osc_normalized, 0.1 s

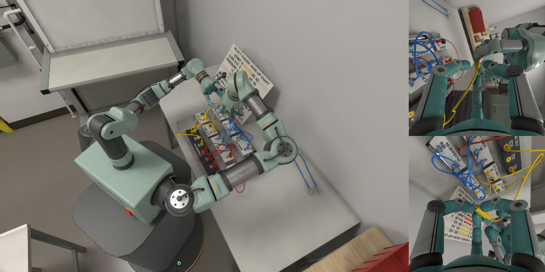R 521 -118 277, 23 19 -96, 2 98 20, 10, tips 0 -13 131, 14 7 131, -10 6 131. L 529 -78 294, -32 -92 -23, 12 -28 95, 28, tips 0 22 147, 19 -11 146, -19 -11 146. Base. Camera -106 -405 1044, 47 32 -82, 57 -82 0

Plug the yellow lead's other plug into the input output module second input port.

[0.000, 0.000, 0.000, 0.000, 0.000, 0.000, 1.00, 0.000, 0.000, 0.000, 0.000, 0.000, 0.000, 0.000, 0.000, 0.000, -0.006, -0.021, -0.007, 0.000, 0.000, 0.000, 0.61, 0.000, 0.000, 0.000, 0.000, 0.000, 0.000, 0.000, 0.000, 0.000, 0.000, 0.000, 0.000]
